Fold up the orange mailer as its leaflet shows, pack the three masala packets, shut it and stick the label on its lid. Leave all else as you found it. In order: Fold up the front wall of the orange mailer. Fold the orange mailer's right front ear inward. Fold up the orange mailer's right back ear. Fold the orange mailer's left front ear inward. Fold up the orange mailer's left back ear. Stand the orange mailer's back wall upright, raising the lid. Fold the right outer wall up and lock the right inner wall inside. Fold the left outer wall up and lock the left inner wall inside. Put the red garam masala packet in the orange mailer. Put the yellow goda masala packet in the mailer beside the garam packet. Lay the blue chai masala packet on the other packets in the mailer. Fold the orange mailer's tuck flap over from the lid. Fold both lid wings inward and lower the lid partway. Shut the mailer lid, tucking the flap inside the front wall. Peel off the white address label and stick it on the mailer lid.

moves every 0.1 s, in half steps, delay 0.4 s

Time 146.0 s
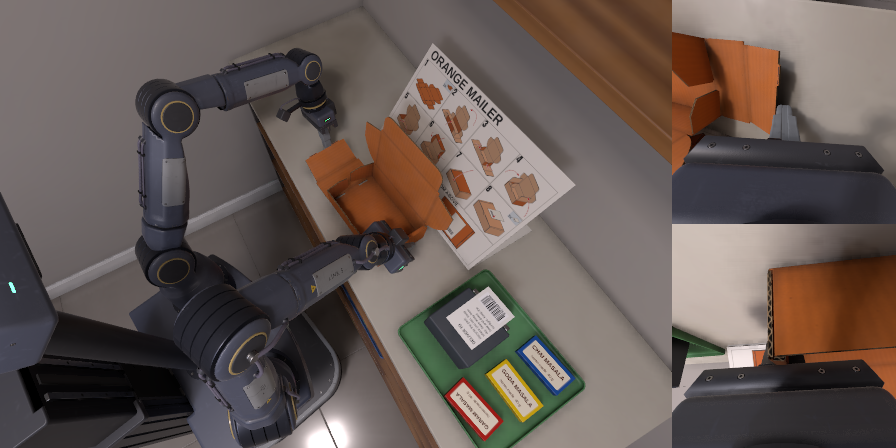C566 R535712327555575535447500584009e461617264 L487711398519594471450534580000e417634368

L528462481509500469532
L535462469511502467500
L540464456511504467500
L542472447509504466500
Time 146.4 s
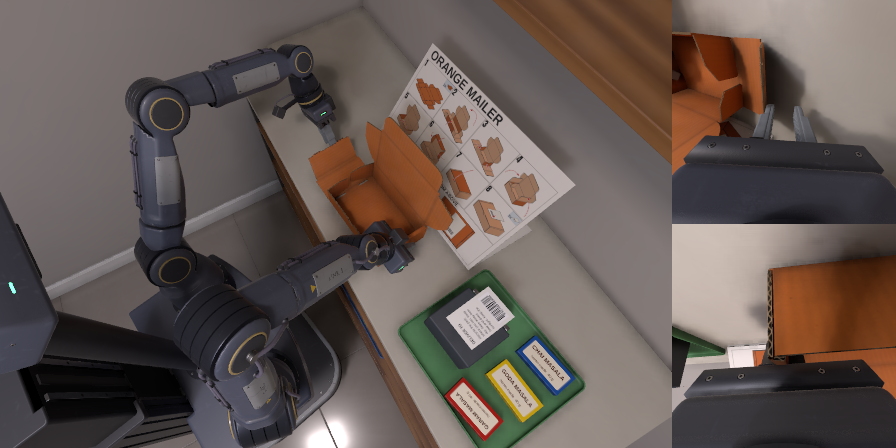C566 R535712327555575535447499585009e461617264 L490704395534589469458544579042e411631367

L542482444511504467500
L538492446514502470500
L535498449517502472494
L533506452516500474500
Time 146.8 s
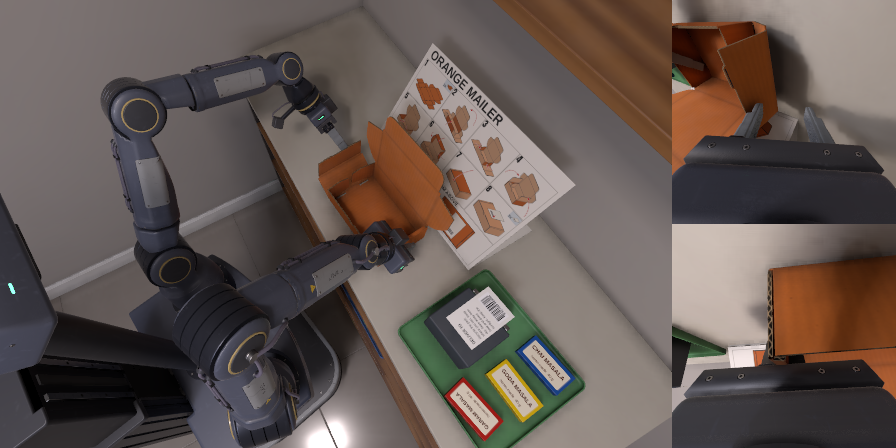C566 R535712327556575535447500585009e461617264 L498697387554580474471547583059e403627363

L528512456516500477485
L518516461518496484500
L510518465519490495477
L507520472522484505500
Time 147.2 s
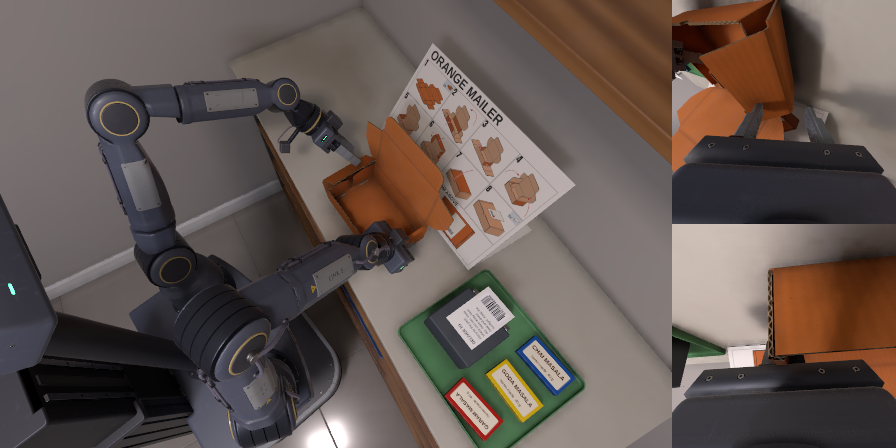C566 R535712327555575535447500585009e461617264 L506696377570569481481543588060e399625360

L507522482523478510495
L503520492520480511500
L502520494514486511493
L502522494511486512500
